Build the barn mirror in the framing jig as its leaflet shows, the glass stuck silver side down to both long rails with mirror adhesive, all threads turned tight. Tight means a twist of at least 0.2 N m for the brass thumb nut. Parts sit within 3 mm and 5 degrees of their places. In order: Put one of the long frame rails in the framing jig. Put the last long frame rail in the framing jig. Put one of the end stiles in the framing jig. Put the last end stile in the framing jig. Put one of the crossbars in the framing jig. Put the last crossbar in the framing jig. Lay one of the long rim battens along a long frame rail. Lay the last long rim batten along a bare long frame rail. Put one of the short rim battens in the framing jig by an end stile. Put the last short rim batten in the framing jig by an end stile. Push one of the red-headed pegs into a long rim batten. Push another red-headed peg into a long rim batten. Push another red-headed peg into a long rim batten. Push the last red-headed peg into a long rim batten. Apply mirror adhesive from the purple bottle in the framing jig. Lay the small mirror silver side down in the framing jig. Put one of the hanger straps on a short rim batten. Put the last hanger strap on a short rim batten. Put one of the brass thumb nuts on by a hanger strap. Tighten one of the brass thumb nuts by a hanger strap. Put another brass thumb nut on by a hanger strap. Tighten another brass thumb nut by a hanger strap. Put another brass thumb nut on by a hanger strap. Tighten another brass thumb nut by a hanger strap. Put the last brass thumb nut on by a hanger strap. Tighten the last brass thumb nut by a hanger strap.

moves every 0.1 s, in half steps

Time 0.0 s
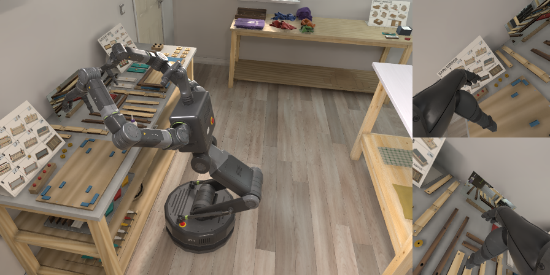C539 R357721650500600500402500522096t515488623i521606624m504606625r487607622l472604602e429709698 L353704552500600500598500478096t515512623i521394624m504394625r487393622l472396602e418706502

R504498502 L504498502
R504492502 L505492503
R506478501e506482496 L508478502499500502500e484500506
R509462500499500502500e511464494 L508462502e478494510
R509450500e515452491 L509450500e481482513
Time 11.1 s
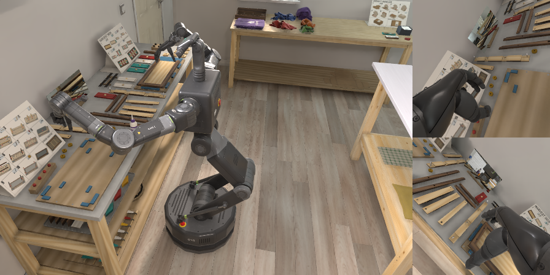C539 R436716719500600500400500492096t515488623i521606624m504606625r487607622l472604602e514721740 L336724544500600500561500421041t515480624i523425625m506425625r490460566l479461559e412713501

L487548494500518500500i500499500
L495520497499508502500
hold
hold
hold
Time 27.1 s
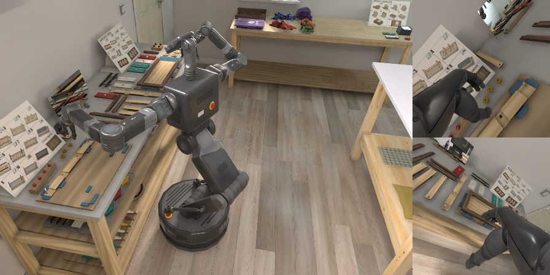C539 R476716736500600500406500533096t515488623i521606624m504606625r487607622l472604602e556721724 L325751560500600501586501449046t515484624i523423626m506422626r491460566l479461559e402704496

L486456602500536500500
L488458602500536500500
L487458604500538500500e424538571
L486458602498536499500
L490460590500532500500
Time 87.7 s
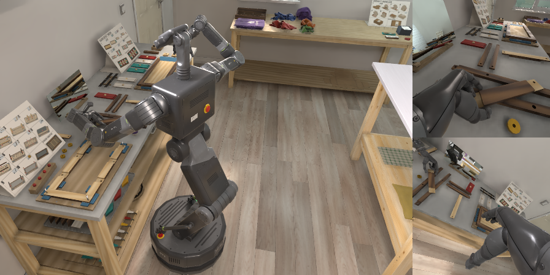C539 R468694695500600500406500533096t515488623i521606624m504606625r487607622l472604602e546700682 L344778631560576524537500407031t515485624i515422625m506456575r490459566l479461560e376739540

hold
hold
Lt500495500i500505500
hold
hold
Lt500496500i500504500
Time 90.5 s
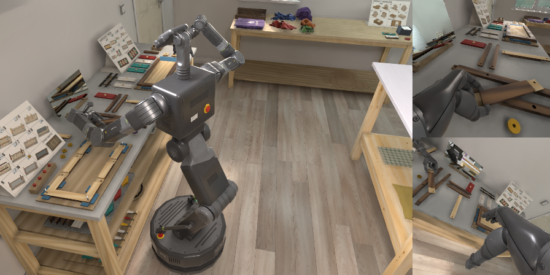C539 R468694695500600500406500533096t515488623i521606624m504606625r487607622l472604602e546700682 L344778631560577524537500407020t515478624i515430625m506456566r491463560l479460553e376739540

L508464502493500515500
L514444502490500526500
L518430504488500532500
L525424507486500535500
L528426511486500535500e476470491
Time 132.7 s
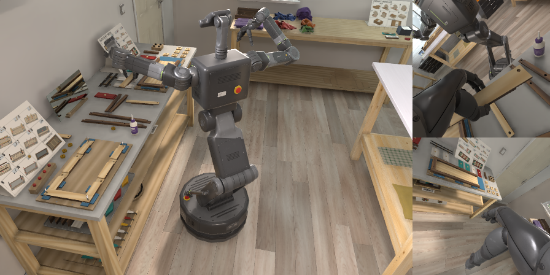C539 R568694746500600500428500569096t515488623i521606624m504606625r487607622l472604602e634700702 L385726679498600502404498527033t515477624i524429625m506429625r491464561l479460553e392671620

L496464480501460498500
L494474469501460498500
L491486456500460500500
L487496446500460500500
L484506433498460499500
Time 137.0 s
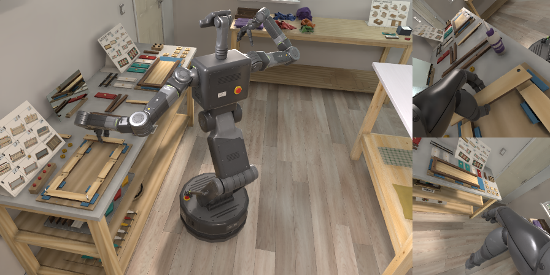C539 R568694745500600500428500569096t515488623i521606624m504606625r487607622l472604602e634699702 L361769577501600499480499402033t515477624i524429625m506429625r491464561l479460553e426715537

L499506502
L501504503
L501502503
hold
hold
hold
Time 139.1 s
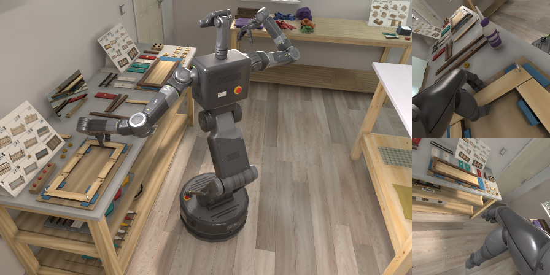C539 R568694745500600500428500569096t515488623i521606624m504606625r487607622l472604602e634700702 L361778577503600499480499402033t515477624i523429625m506429625r491464561l479460553e425718539

hold
Ri501500500r500492501l500498501
Ri502500500m501500500r500462496l502480507
Ri502500500m502500500r502438471l505449498
Rr502449450l507439471
Rr503477453l505462452
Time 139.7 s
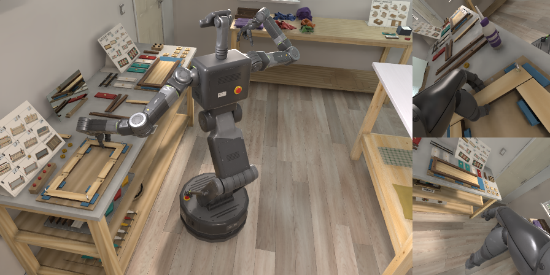C539 R568694745500600500428500569096t515488623i523606624m506606625r489544592l477550598e634700702 L361778577502600498480499402033t515477624i523429625m506429625r491464561l479460553e425718539

Rl502488465
Rl500501484
Rr500500498
Rt500505501i500491501m500494500r500500499l500501497 Lt501492498i500504499m500504499
Rt500511501i500486501m500489500 Lt501500500i500501500m500501500
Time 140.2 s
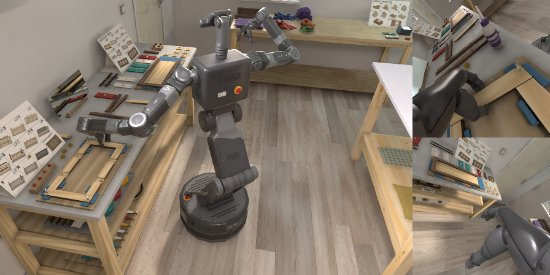C539 R568694745500600500428500569096t515489623i523602625m506605625r490540567l478539560e634700702 L361778577502600498480499402033t515478624i524429625m506429625r491464561l479460553e425718539

Rt500511501i501487500m500488500 Lt500501500i500499500m500499500
Rt500512500i501489500m500488500 Lt500501500i500498500m500498500
Rt500512500i500488500m500488500 Lt500501500i500498500m500498500
Rt500512500i500488500m500488500 Lt500502500i500497500m500497500
Rt500512500i500489500m500488500 Lt500504500i500496500m500496500
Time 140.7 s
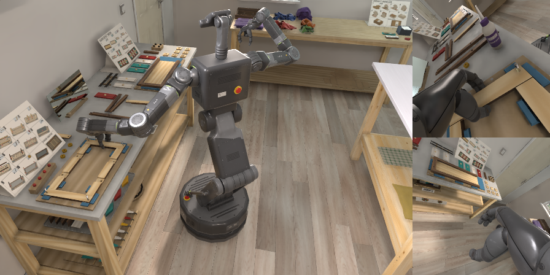C539 R568694745500600500428500569058t515509624i524580625m506584625r490540566l478539560e634700702 L362778577503600498480499402039t515480624i524426625m506427625r491464561l479460553e425718539

Rt500511500i500495500m500489500 Lt500503500i500498500m500495500
Rt500504500i500496500m501495500
Rt500503500m501497500
Rt500499500i500499500m500499500
Rt500508499i499496499m500495499r500500498l501500499
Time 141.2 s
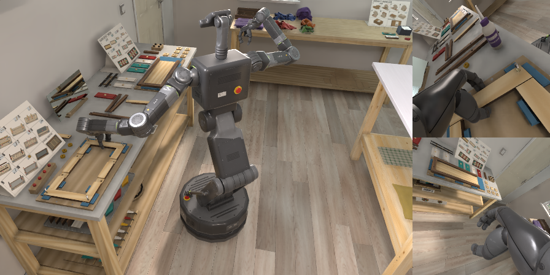C539 R568694745500600500428500569040t515518624i524573625m506574625r490540566l478539560e634700702 L361778577503600499480499402045t515483624i524424625m506422625r491464561l479460553e425718539

Rt500502500i499500500m500499500r500500499l501500500
Rt500506499i500497500m500497499
Rt500498500i501502500m500502500r500500501 Lm499500500
hold
Lm500501500
hold
L499490502
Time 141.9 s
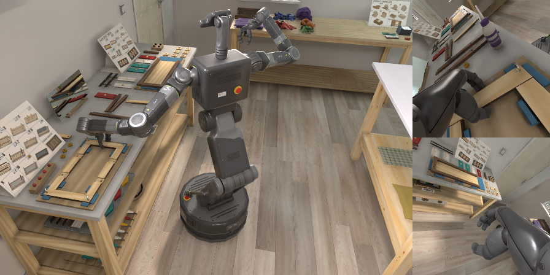C539 R568694745500600500428500569038t515520624i524573625m507573625r490540566l479539560e634700702 L361778577502600499480499402045t515483624i524424625m505422625r491464561l479460553e425718539

L499478502
L501458503i500499500r500499501l500500502
L501438503r500498502l500500503e502486492
L501422503l500500503e500482491
L501412503t500501500l500500503e500478491
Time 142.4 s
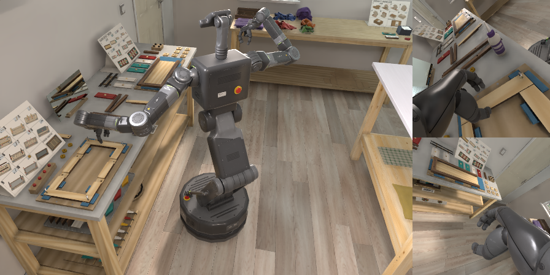C539 R568694745500600500428500569038t515520624i524573625m507573625r490540566l479539560e634700702 L361766577502600499480499402045t515483624i524423625m506423625r491462563l479460556e425714537

L501402503r500499501e494472493
L499392502l500500502e488470497
L499388502e487470499
L501386503r500499501l500501501e483458499
R494504504500496500500 L501386503e484442497
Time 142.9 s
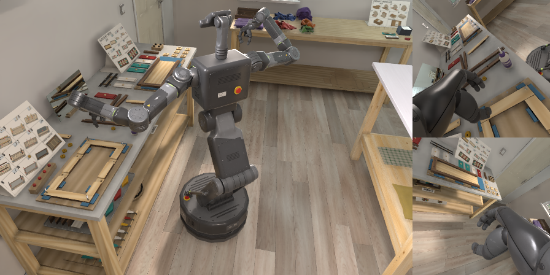C539 R568694745500600500428500569038t515520624i524573625m507573625r490540566l479539560e634699702 L361741577502600499480499402046t515484624i524423625m506423625r491461564l479460559e423706536

R480514504500488500500 L501386503l500501501e487424494
R463526505500478500500 L499384502r499499501e485424500
R449534505500470500500e501498503 L498384504e484424506
R440540506500466500500e495486511 L500384504e483424508
R438544507500464500500e479510528 L501386507e488424512
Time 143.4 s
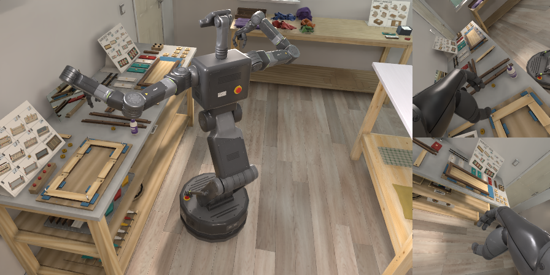C539 R558701745501600500415501553038t515520624i524573625m507573625r490540566l479539560e634697703 L362707576502600499480499402046t515484624i524423625m506423625r490460566l478461560e420686536

R438542507499462502500e458540544 L504388515501498498500e491424516
R433542507499460502500 L511390529501496498500e497422516
R435542508499462502500 L520406551500492500500e511422509
R438544507500464500500 L531430576499488502500e522436501
R438544505502462501500 L541460594499486502500e521460497
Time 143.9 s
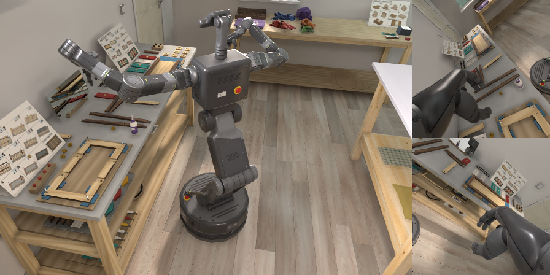C539 R542711746500600500403500524038t515520624i524573625m507573625r490540566l479539560e620709715 L365683584503600499484499401046t515484624i524423625m506423625r490460566l478461560e420667540

R438542505500462500500 L545488602502484501500e516482494
R436544506500464500500 L544512606502482501500e511492494
R436544506500464500500 L544522606502482501500e506496496
R437544504499462502500 L544526606502484501500
R438542505499462502500 L546528607504484502500
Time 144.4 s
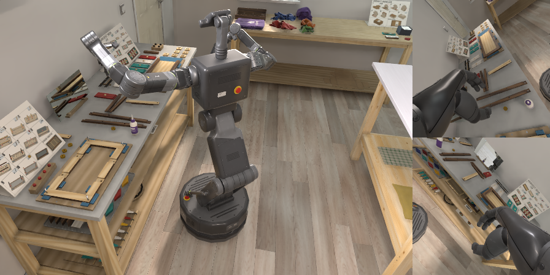C539 R524724747500600500401500486038t515520624i524573625m507573625r490540566l479539560e603718723 L377684613502600498499498400046t515484624i524423625m506423625r490460566l478461560e422664539

R438544505502462501500 L546528607504482502500
R438544505502462501500 L546528607502482501500
R438542505500464500500 L545528604502484501500
R437542504500464500500 L545528604504484502500e494438541
R438542505500464500500 L539524593504484502500e511414547
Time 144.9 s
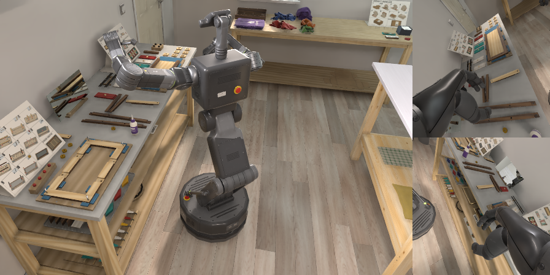C539 R507736748501600500411500454038t515520624i524573625m507573625r490540566l479539560e585723727 L389692641501600499513499401046t515484624i524423625m506423625r490460566l478461560e419655547

R441542504500462500500 L533518572502488501500e515418549
R439542503501462503500 L522510548502492501500e510446535
R437542502501462503500 L510502522
R437542502500464500500
R437540502500464500500
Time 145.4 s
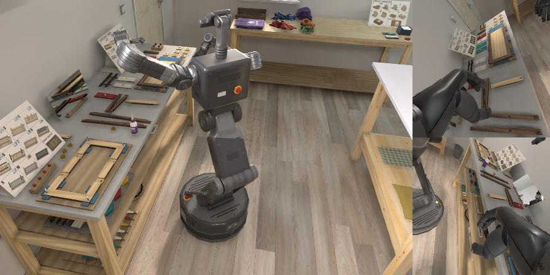C539 R490748749500600499432500426038t515520624i524573625m507573625r490540566l479539560e564723729 L394694652501600499520499402046t515484624i524423625m506423625r490460566l478461560e421642554

R446536502502468501500 L501498498502500501500
R458528500502474501500 L503498499
R475516502502482501500
R493506501
hold
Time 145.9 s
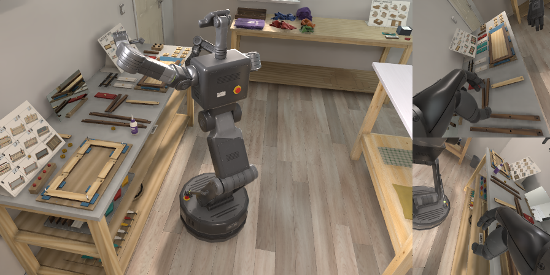C539 R480754750500600500449500414038t515520624i524573625m507573625r490540566l479539560e550720728 L393695652501600500520500402046t515484624i524423625m506423625r490460566l478461560e421643554

hold
hold
hold
hold
R504500502 L503498497
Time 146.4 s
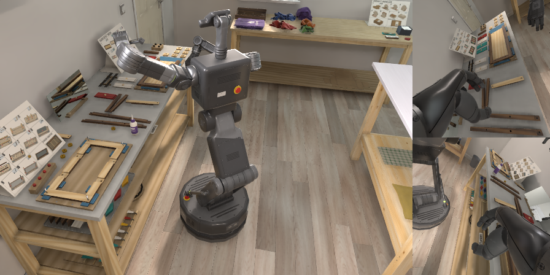C539 R481754750500600500449500414038t515520624i524573625m507573625r490540566l479539560e550720728 L393694652501600500520500402046t515484624i524423625m506423625r490460566l478461560e421643554

hold
hold
hold
hold
B500503504
B501511515
